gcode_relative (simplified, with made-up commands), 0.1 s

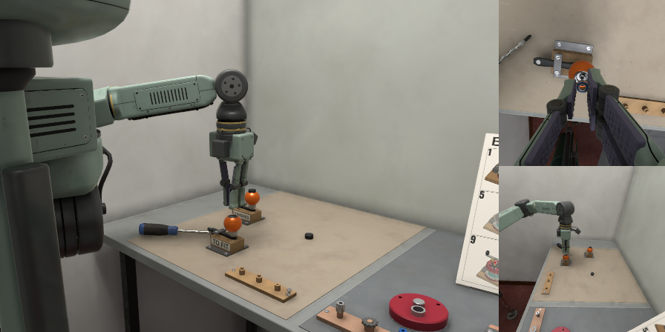R 673 25 123, 0 0 -100, -7 -100 0, 13. Camera -93 -492 409, 83 51 -22, 52 -85 0

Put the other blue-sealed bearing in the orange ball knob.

G91 G1 X0.0 Y-1.0 Z-4.9 A0.0 B0.0 C0.0 S8.2
